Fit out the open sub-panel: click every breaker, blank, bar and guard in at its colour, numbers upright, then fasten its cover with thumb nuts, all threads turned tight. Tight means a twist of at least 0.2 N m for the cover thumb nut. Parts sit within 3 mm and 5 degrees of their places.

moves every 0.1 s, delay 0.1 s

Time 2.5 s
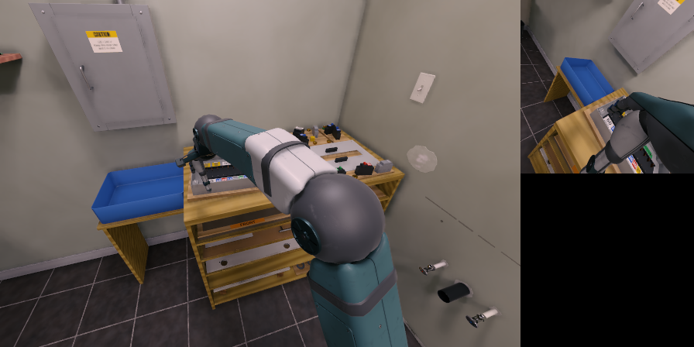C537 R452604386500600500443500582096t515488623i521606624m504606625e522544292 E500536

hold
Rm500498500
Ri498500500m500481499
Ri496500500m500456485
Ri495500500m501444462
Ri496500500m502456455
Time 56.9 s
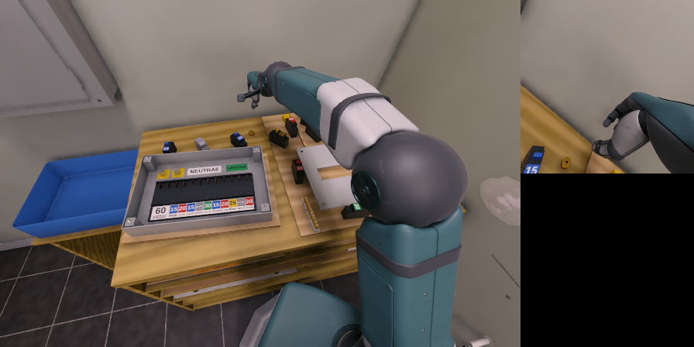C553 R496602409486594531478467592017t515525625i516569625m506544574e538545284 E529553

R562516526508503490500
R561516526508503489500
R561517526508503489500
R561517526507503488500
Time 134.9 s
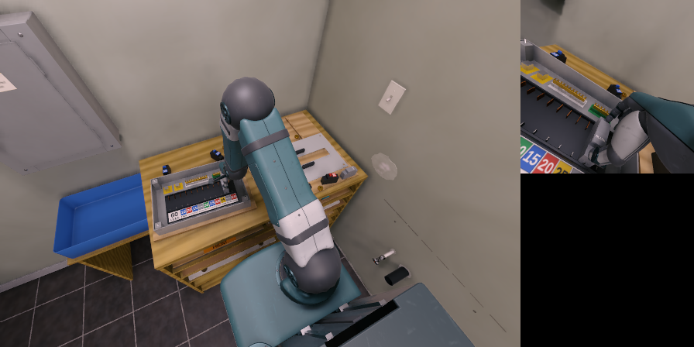C554 R459694384483598493472502596034t515514624i515582625m507544574e495560335 E476554

R524490514503500496500i500503500
R538496523504499493500i500503500
R548501528504498491500
R553503531504498489500
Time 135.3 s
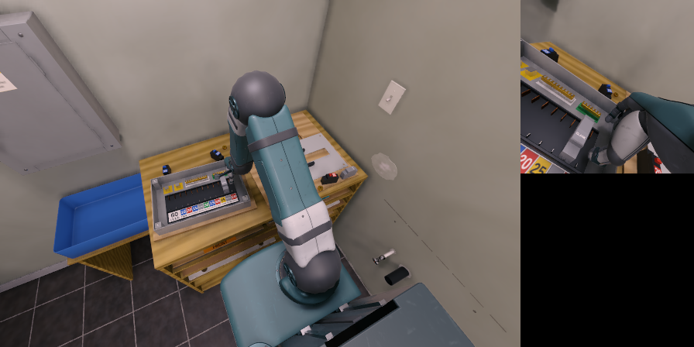C554 R468690390488599497472500596036t515512624i515582625m507544574e500557335 E476554

R554504531504498489500
R552504530504498489500
R549505527503497490500
R539504522502498492500
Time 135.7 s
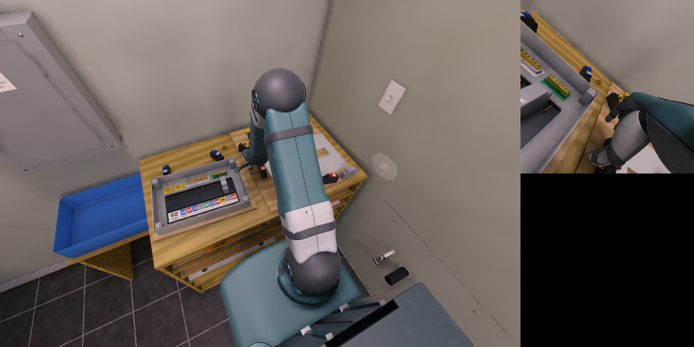C554 R487692401501600501469499595037t515511624i515582625m507544575e510559341 E476554

R527502516501499494500
R516501509501499497500
hold
hold
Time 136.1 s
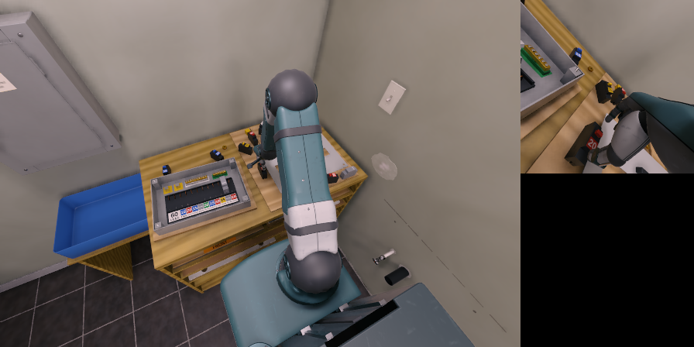C554 R502693409512599504466500594037t515511624i515582625m507544575e515561344 E476554

hold
R501507499500499499500
R501514499500498499500
R500516499
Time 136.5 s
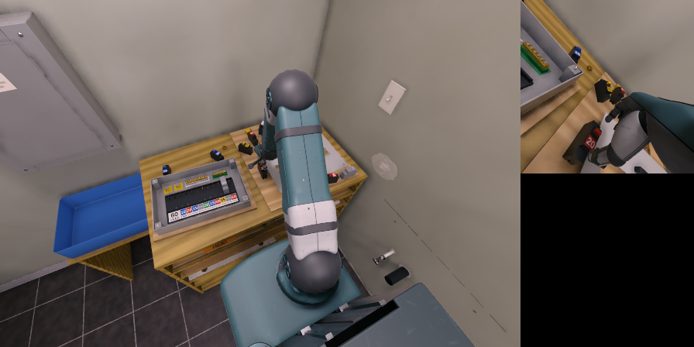C554 R502694410512599505466500594037t515511624i515582625m507544575e516562345 E476554

R500514499
R500508500
R500503500
hold
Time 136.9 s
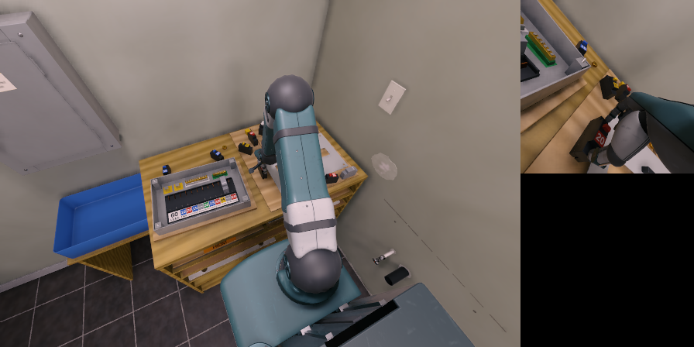C554 R502700409513599505465500594037t515511624i515582625m507544575e515566348 E476554

Rt501506500i500495500
hold
R500500500500500500500t500506500i500495500
Rt500504500i500495500
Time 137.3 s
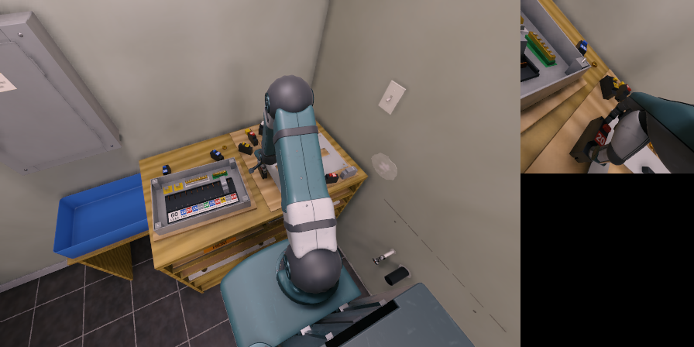C554 R502700409513599505465500594030t515516625i515578625m507544575e515566348 E476554

Rt500504500i500495500
Rt500499500i500499500
Rt500503499i500497499m500500499
Rt500507499i500493499m500500497
Rt501511498i501490498
Rt500510499m500500497
Rt500511499i501490499m500500497
Rm500500497
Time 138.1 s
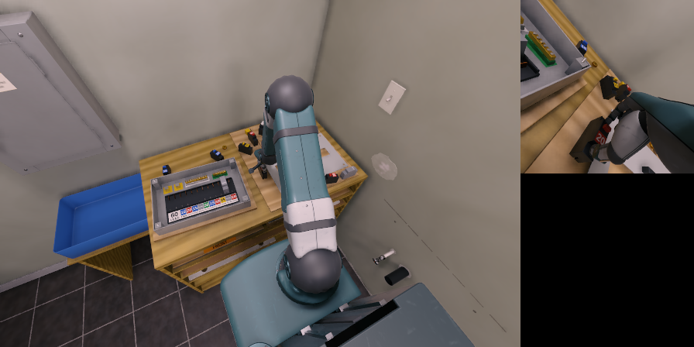C554 R502700409513599505465500594026t515518624i515574625m507544572e515566348 E476554

Rm500500497
Ri501489498m500500497
R500504500500501501500
R501507500499503502500m500500497
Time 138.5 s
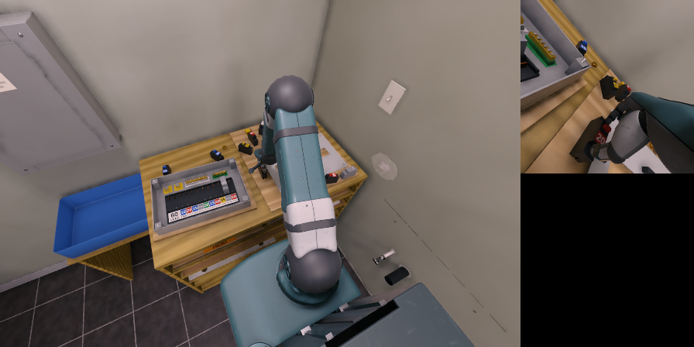C554 R502700409513599505465500594026t515519625i515575626m507544568e515566348 E476554

R502507501498510507500
R503506501497518512500m500500497
R504506500497522515500
R505506499497523516500t506511499i501491499m500501498
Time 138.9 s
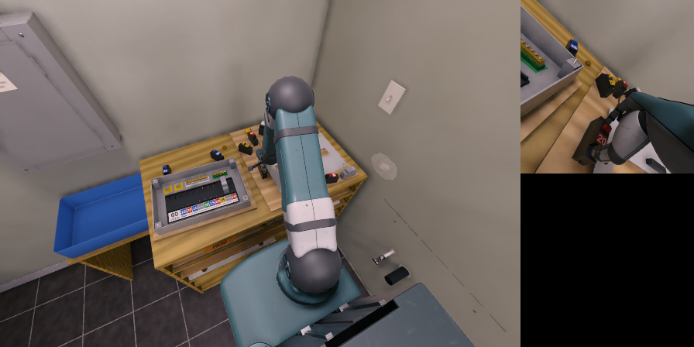C554 R502700410504600502478499598026t512518624i515574625m507544565e516567349 E476554

R504506499498519513500
R503506499500512509500t506508499i500493499
R502503499500506504500t501503500i500497500
R501501499t499499500i500501500m500499501
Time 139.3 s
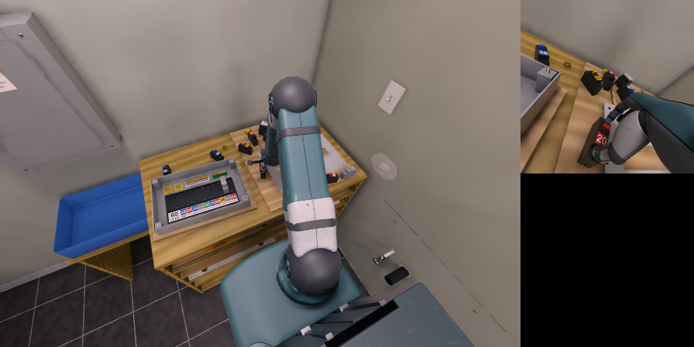C554 R503700410486599501504500600026t512518624i516574625m507545563e517567349 E476554

R501500499t498497500i500503500
Rt499497500
R500500499500497498500
R499499500500494495500t504506500i499495500m500500510
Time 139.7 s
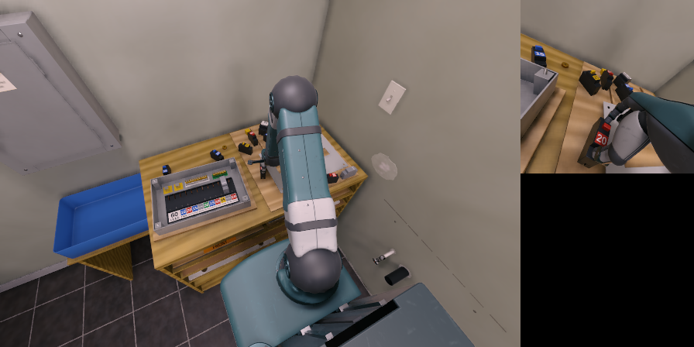C554 R503700409485599501505500600029t511516624i516577625m507544564e517567348 E476554

R499499500500495496500i500495500
Rt504506500
Rt502503500
R499500500500500500500t501507499i501493499m500500499
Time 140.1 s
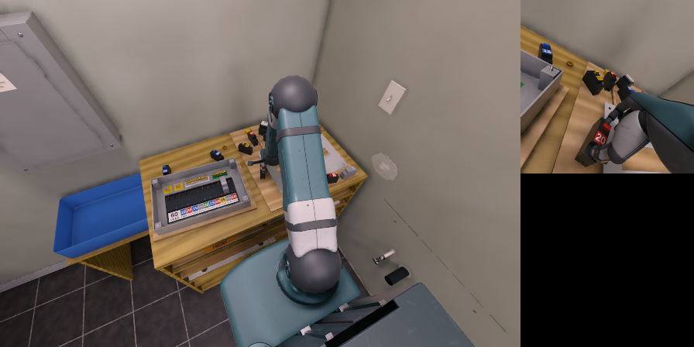C554 R503700409489599500499500600027t514518625i515576626m507544573e517566348 E476554

Rt500511498i501489498m500500497
R500499500
R500493500t500512498i501489498m500500497
R500486500m500500497
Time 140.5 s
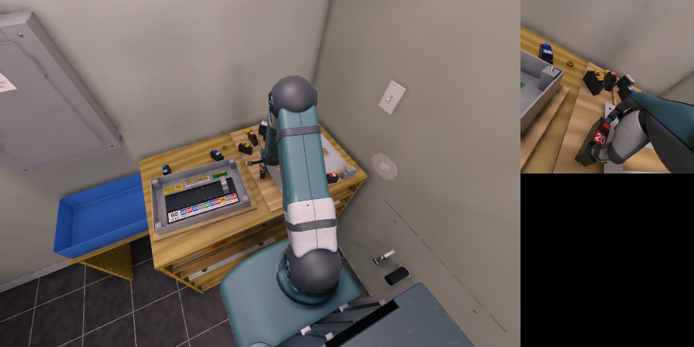C554 R503700409489599500499500600026t514518624i516575625m507544572e517566348 E476554

R500482500m500500497
R500482500m500500497
R500488501
Rm500500497
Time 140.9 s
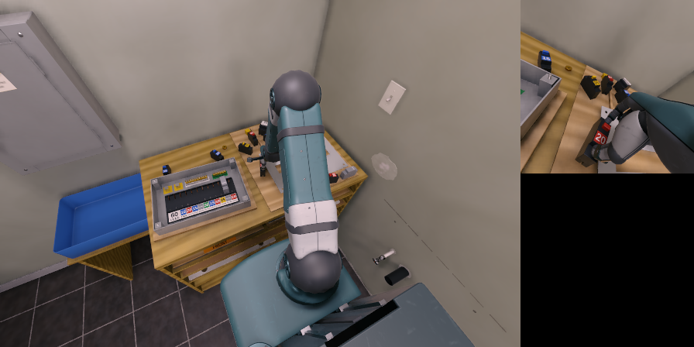C554 R503694409489599500499500600026t513519624i516575625m507544568e518561345 E476554

hold
hold
R499493499t500511498m500501497
R495485496500499500500
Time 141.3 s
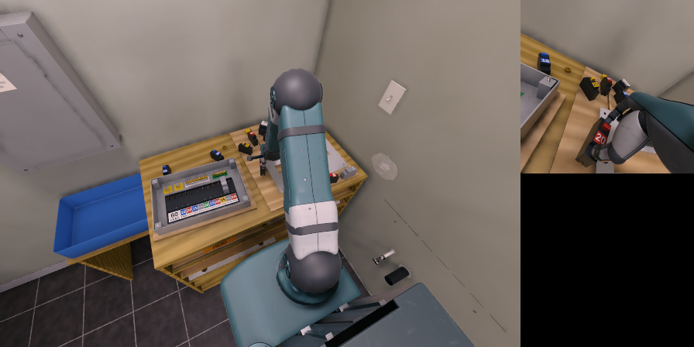C554 R503692409489599500499500600026t513519624i516575625m507544565e518561344 E476554

R483477489500496500500
R471473482500493500500
R459475475500491500500
R451481470499489501500
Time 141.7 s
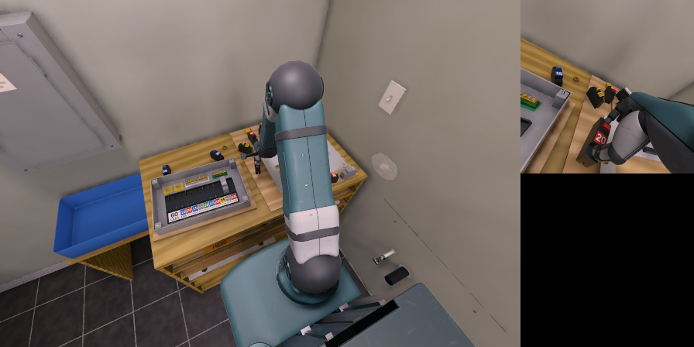C554 R496684405489599500494500600026t512519624i516575625m507545563e515554337 E476554

R446488468499488501500
R446495468499487501500
R454510472500489501500
R464523479500492501500
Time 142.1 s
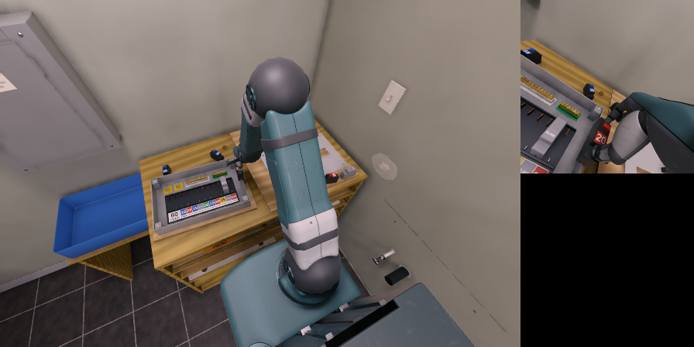C554 R476679392489599497477501597026t512519624i516575625m507545563e507549329 E476554

R478525488499495501500
R490519495
R497510498
hold
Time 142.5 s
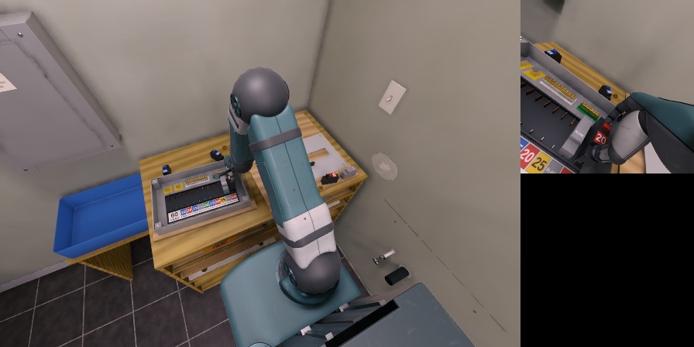C554 R466688386489599496469501595026t512519624i516575625m507545563e500554332 E476554

hold
hold
R498504499500501501500
R496509499499502502500
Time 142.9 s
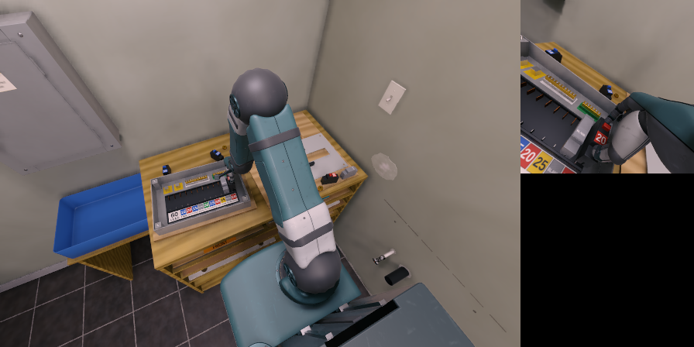C554 R466688386489599496469501595026t512519624i516575625m507545563e500555333 E476554

R497512499
R499512499
R500507500
hold
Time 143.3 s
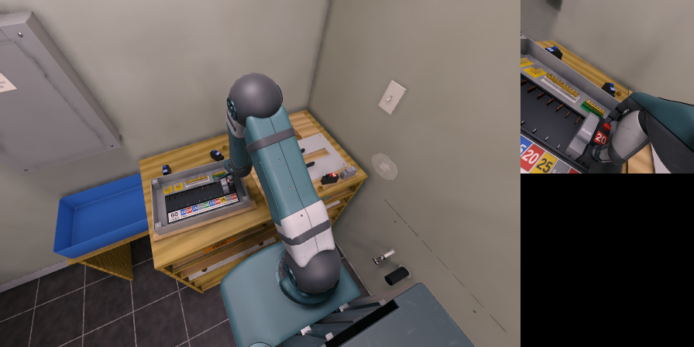C554 R465693386487599495471501596026t512519624i516575625m507545563e498558335 E476554

hold
R500506499
R499510499
R499512499
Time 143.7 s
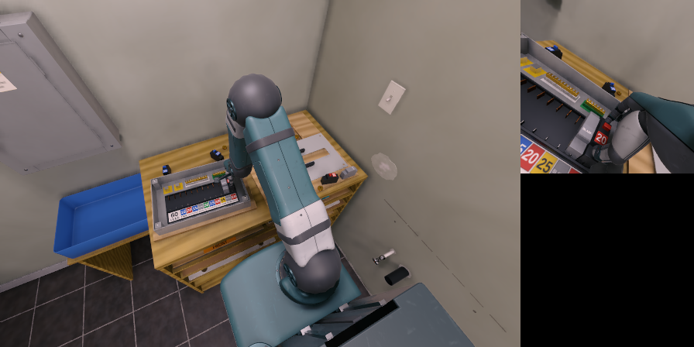C554 R464694386486599495471500596026t512519624i516574625m507545563e497559336 E476554

R500513500
R500511499t504512499
R500510499
R500506499
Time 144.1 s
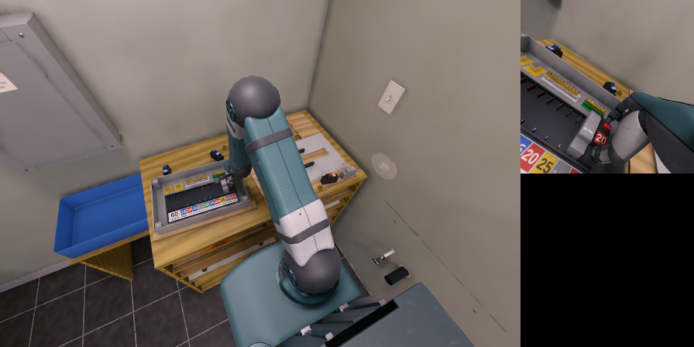C554 R464695387487599495471501596026t512518624i516574625m507545563e496560338 E476554

R500502498
R500501499
R500501499
hold
hold
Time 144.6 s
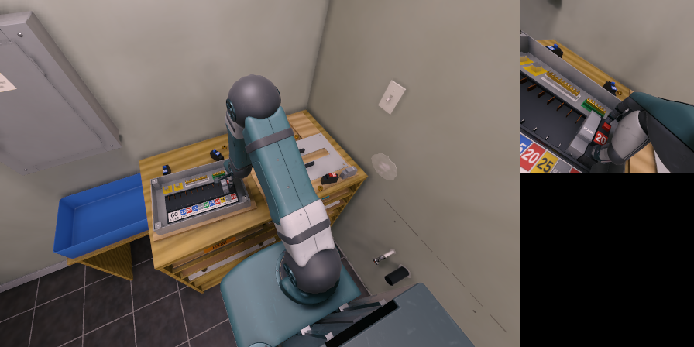C554 R464695386487599495471501596026t513519624i516574625m507545563e497560336 E476554

hold
Rt501506499i500495499
Rt500499500i500499500
Rt500498500i500502500
Rt500496500i500504500
Rt501494500i500506500m500499503
Rt502493500i500507500m500499507
Rt503493500i500506500m500499508
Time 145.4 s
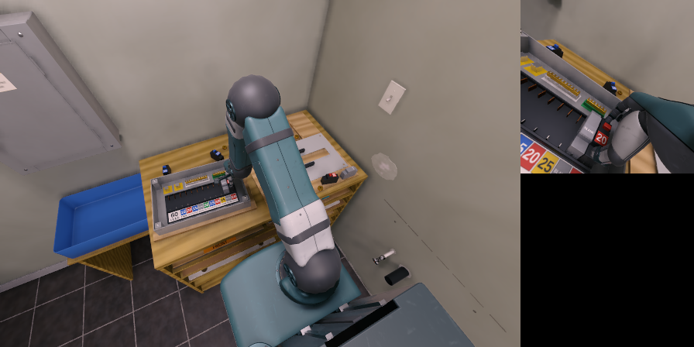C554 R464695386487599495471501596032t513515624i516579625m507544564e497560337 E476554

Rt503495500i499506500m500499507
Rt501500500m499500505
Rt500502500
Rm500500502
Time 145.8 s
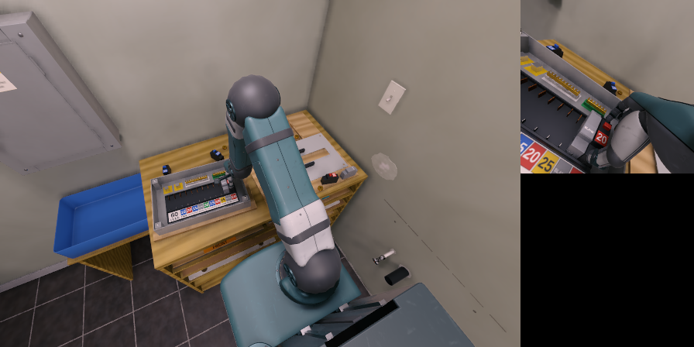C554 R464695386487599495471501596039t515509624i515583625m507543572e497560337 E476554

Rm500500501
Ri500498500
R500495500i500497500
R500488500i500496500
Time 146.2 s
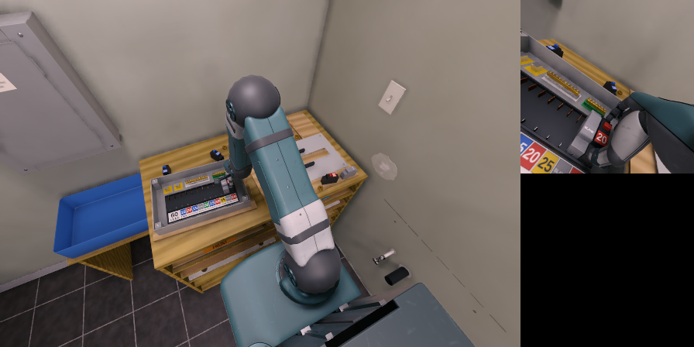C554 R464695386487599495471501596037t515512624i515584625m506543574e497560337 E476554

R502484509503497498500i500499500
R505484524508491493500
R508490539513484488500
R511499549516481484500
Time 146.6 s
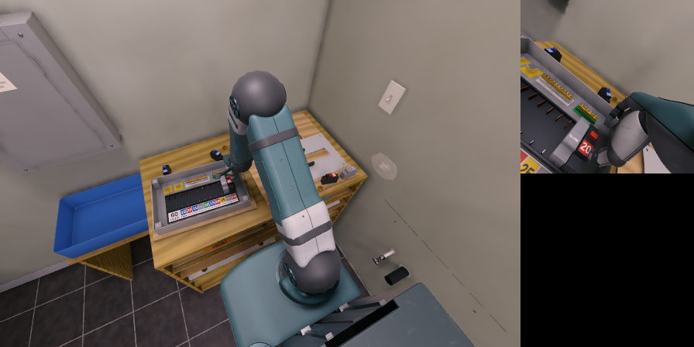C554 R466689393493600502462496593036t515512624i515582625m506543574e499557335 E476554

R513505553518480482500
R513507553519480481500
R513507552519480480500
R513507552518481479500
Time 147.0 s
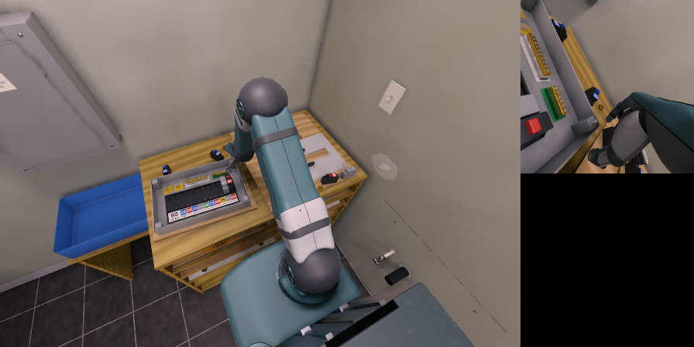C554 R471690416515595528435488575036t515512624i515583625m506543574e501564342 E476554

R513508552518482478500
R513508549518483478500
R511507541515486481500
R508505528510491487500
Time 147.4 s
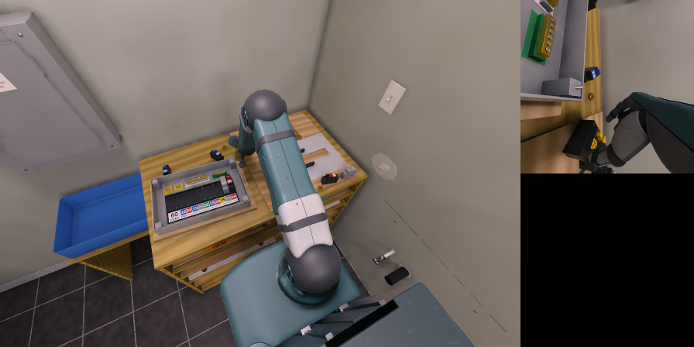C554 R477693438531577556415495553036t515512624i515583625m506543574e502575350 E476554

R504503516506495493500
R502501506503498497500
hold
hold
